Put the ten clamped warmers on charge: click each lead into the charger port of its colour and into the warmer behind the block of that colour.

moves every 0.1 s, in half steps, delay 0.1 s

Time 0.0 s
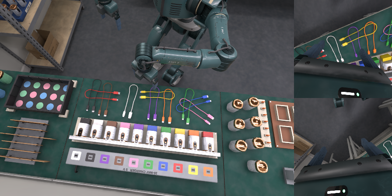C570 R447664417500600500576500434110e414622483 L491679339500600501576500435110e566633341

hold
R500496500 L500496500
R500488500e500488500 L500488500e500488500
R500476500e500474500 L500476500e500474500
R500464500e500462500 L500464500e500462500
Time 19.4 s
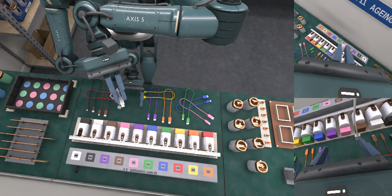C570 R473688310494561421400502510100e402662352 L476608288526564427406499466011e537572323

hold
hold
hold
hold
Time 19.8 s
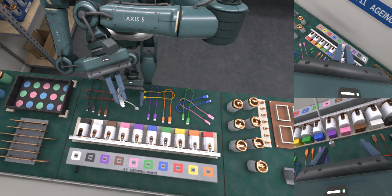C570 R473688310494561421400502510100e402662352 L476608288526564427406499466011e537572323

hold
hold
hold
hold
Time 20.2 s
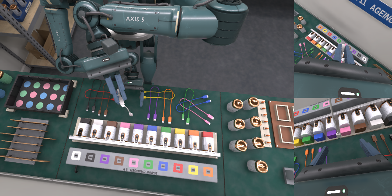C570 R473688310494561421400502510100e402662352 L476608288526564427406499466011e537572323

hold
hold
hold
hold
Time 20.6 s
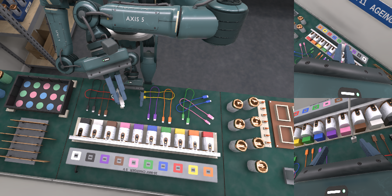C570 R473688310494561421400502510100e402662352 L476608288526564427406499466011e537572323

hold
hold
hold
hold
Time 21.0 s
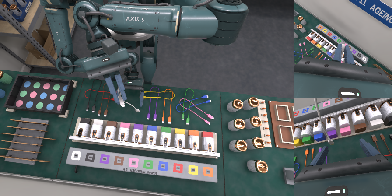C570 R473688310494561421400502510100e402662352 L476608288526564427406499466011e537572323

hold
hold
hold
hold
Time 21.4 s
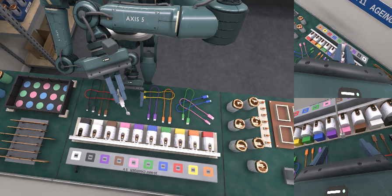C570 R473688310494561421400502510100e402662352 L476608288526564427406499466011e537572323

hold
hold
hold
hold
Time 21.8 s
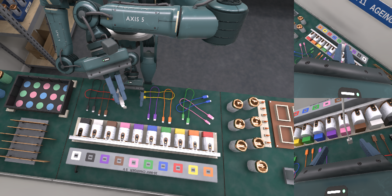C570 R473688310494561421400502510100e402662352 L476608288526564427406499466011e537572323

hold
hold
hold
hold
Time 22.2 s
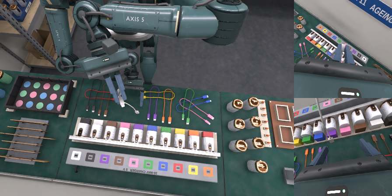C570 R473688310494561421400502510100e402662352 L476608288526564427406499466011e537572323

hold
hold
hold
hold
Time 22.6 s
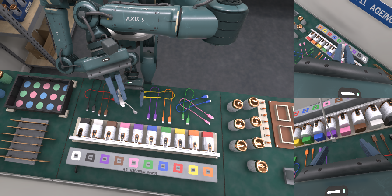C570 R473688310494561421400502510100e402662352 L476608288526564427406499466011e537572323

hold
hold
hold
hold
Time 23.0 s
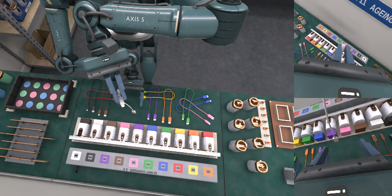C570 R473688310494561421400502510100e402662352 L476608288526564427406499466011e537572323

hold
hold
hold
hold
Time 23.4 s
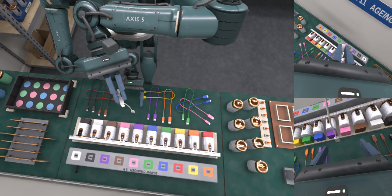C570 R473688310494561421400502510100e402662352 L476608288526564427406499466011e537572323

hold
hold
hold
hold
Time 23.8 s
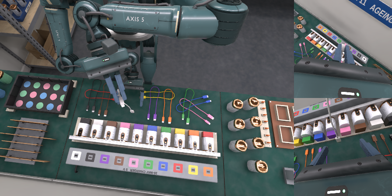C570 R473688310494561421400502510100e402662352 L476608288526564427406499466011e537572323

hold
hold
hold
hold
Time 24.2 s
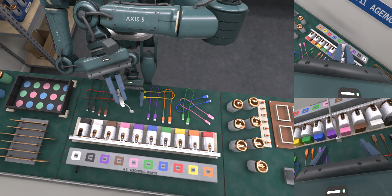C570 R473688310494561421400502510100e402662352 L476608288526564427406499466011e537572323

hold
hold
hold
hold
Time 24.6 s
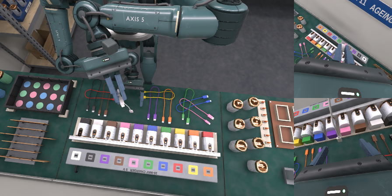C570 R473688310494561421400502510100e402662352 L476608288526564427406499466011e537572323

hold
R501502490500498500460
R505504478500496500460
R506506468500494500460
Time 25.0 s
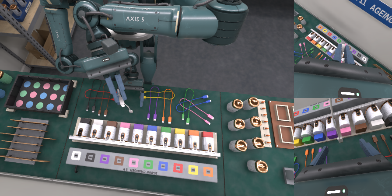C570 R474688308495561421400503508090e402661352 L476608288526564427406499466011e537572323

R506508464502492500460
R506508468502492500460
R505506474500494500460
R504502486500496500460
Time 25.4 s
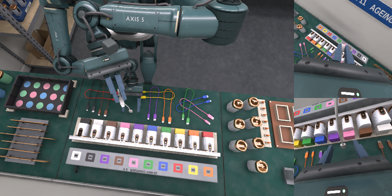C570 R475690301499562421400502503054e401659350 L476608288526564427406499466011e537572323

R500500496500500500460
R500500500500500500460
R500500500500500500464
hold
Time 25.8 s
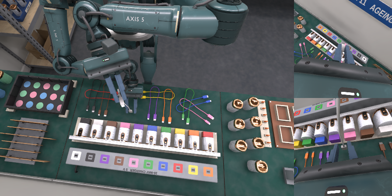C570 R475690301499562421400502503018e401659350 L476608288526564427406499466011e537572323

hold
hold
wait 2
R492488497 L513508495499494510500e517496506
R485472492 L529516489495486522500e537492514
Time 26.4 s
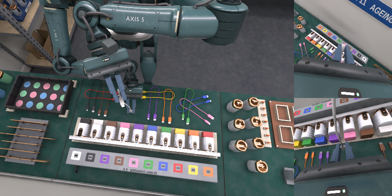C570 R475689301499562421400502503014e400659349 L476608288525564427406498465011e538572323

R472452483500502500500 L552526482490474537500e562492525
R462438478 L569536478488466551500e581514527
R457428475502504500500 L575542476487460557500
R457426473 L577546475489460557500
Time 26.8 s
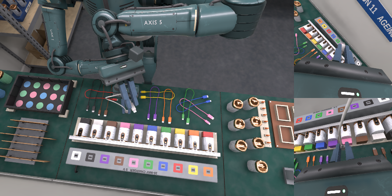C570 R468678297499562421400503504014e394654346 L488614284521566428420468449011e554575328

R453430468 L571546476489458557500
R448436464500504502500 L557546476491458557500
R434452448 L512552479491458557500
R420470428502502500500 L468558482491456557500
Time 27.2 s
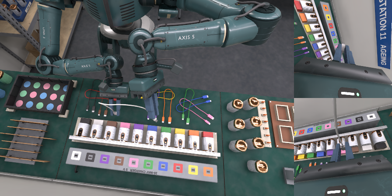C570 R458664290497562422400502506014e386647343 L501624279514569429460438432011e567587332

R405488413502502498500 L427562486494456556500
R400498404 L407566487496456556500
R399500402500502500500 L401568489496456556500e419550448
R400502404500504500500 L401566489498456556500e420552459
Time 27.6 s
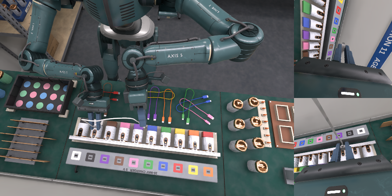C570 R438661271496563423400502507014e372641345 L485638276509571430511429430011e553597322

R406508409e477496503 L407566489498456556500e427562467
R417522418e479484504 L418564493500454556500e436578479
R443542439500500500500e491486505 L444554496500454556500
R470564462 L470550499502454555500
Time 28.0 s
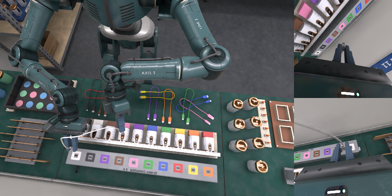C570 R419664252494563423400502509014e367638346 L467651274503573432560444442011e540611317

R492568481 L488544499504454555500
R499554492 L496542500504452555500
R502534498 L498542502504452553500
R502520500 L498540502507456547500
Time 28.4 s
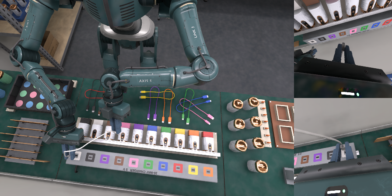C570 R416676248494563423400502509014e369642347 L464661274497575434592476469011e541624320

R502510500 L498530500506466537500
L498520500503476527500
L500510502502488514500
L500504502502496504500
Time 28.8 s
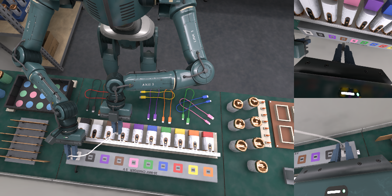C570 R416678248494563423400502509014e369642347 L464667274493576436600501491011e542631323

L500500500
R498500500
R498502500
R498508502500502500500
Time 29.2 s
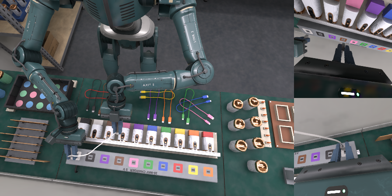C570 R416678248494563423400502509014e369642347 L464667274493577436600502492011e541631322

R497516506
R497516506500502500500
R496514504498502500500
R498512500
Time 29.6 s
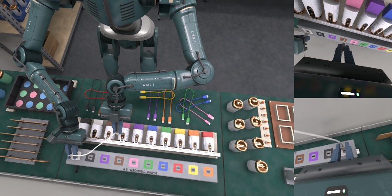C570 R416681249493563423401503511014e369644348 L464667274493577436600502491011e541631322

R500510500
R502510500
R500512500
R500518500
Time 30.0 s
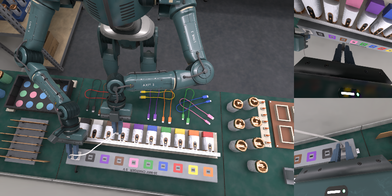C570 R416683249493562422401503511014e370645348 L464667274493577436600502491011e541631322

R500524500
R498530502
R498536502
R498530502504500500500
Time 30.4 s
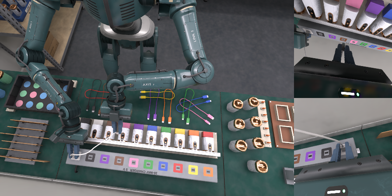C570 R416685249493561421401503511015e370646349 L464667275493577436600502491011e541631322

R498528500
R498516500
R498504500
R498502500
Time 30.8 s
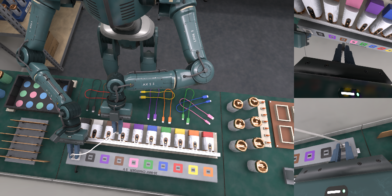C570 R416685249493562422401503511014e370645348 L464667275493577436600502491011e541631322

hold
hold
hold
R500502502500500500519
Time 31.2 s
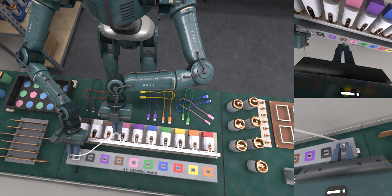C570 R416685249493563422401503511014e370645348 L464667274493577436600502491011e541631322

hold
R500500500
hold
R500496500
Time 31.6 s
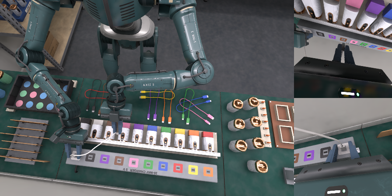C570 R415685249493563422401503511033e370645348 L464667274493577436600502491011e541631322

R503486512
R503472529
R506452551
R508434571
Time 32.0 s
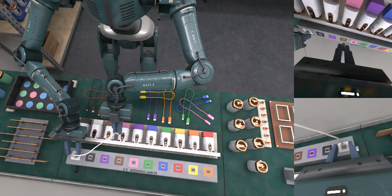C570 R416679255493563422401503511033e366644350 L464667274493577436600502491011e541631322

R510432590 L500500502
R510440602 L495498507
R503456615500500500500 L483496524
R488468621498496500500 L467494541e473500491
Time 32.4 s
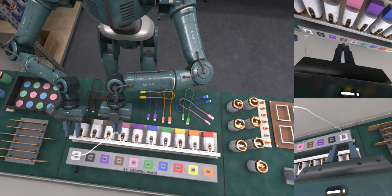C570 R418667277494563422401502510033e357642357 L463667276493577436600502492011e540631322

R461482614496488500500 L444494548e449500486
R436494597494482501500 L425494544
R420514581492480501500 L412498530
R414536569490478499500 L408504514498500500500
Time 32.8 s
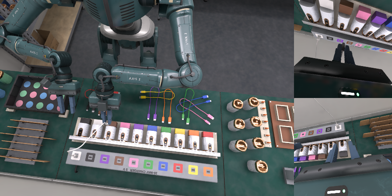C570 R406665298502559419400502499033e339635378 L448666285493577436600502492011e526632320

R411560552490476499500 L416516496
R415576539492478499500 L430528482e429504504
R432570528494482499500 L454550477e457510507
R455550521496486500500 L476566479e479520512
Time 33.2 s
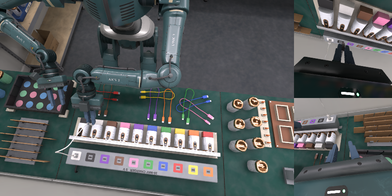C570 R389679307515553417401502484033e330621399 L433672283494576436600501492011e511633320

R479524510 L492564485e493524511
R494508503 L499550492e497518508
L500532496
L500518500
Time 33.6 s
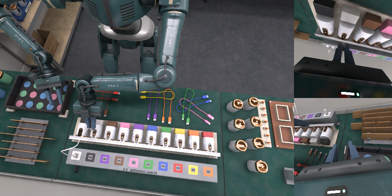C570 R386682309518553417402502481033e329619401 L432683281493576436600502492011e510637322

L500508500
hold
hold
hold
L500510500
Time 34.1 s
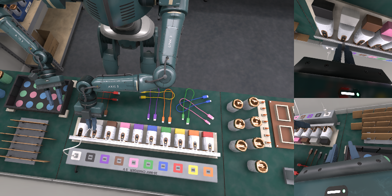C570 R387682309517553417402502481033e329619401 L432684281493576436600502492011e510638323

L500520502500502502500
L500522502
L500516500
L500512500
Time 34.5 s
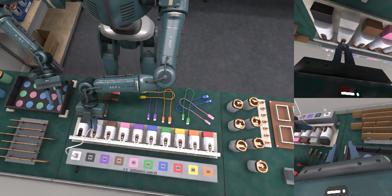C570 R387682309517553417402502481033e329619401 L432688281492576436600503491011e511640324

L500510500
L500510500
L500512500
L500518500
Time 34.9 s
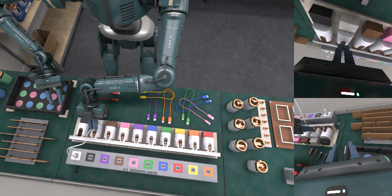C570 R387682309517553417402502481033e329619401 L431689281492576435600503491011e510641324

L500524500
L500530500502500500500
L500532500
L502530500
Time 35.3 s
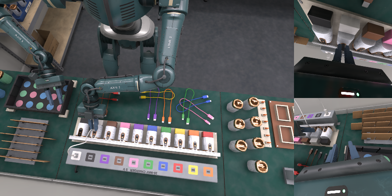C570 R387682309517553417402502481033e329619401 L431691281492574434600503491011e510642325

L502528500
L502516500
L502504500
L502502500
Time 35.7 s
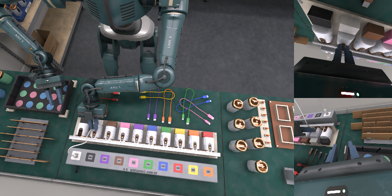C570 R387682309517553417402502481033e329619401 L431691281492575435600503491011e510642325

hold
hold
hold
R500500498500500500492 L502502500500500500519
hold
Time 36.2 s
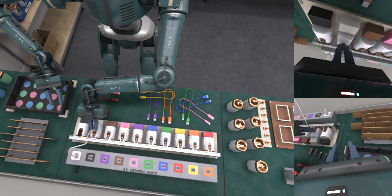C570 R386682309517553417402502481033e329619401 L431691281491576435599503490011e511642325

hold
L498498500
L498496502
R500498500 L501484512e501490494
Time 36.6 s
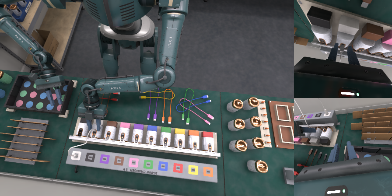C570 R387682308517553417402502481025e329619401 L431691281492576435600503491030e511642325

R502498502 L503468525
R506498505 L505446541500502498500
R511498507502502500500 L508432551501506494500
R525500513504506500500 L515442548497524477500
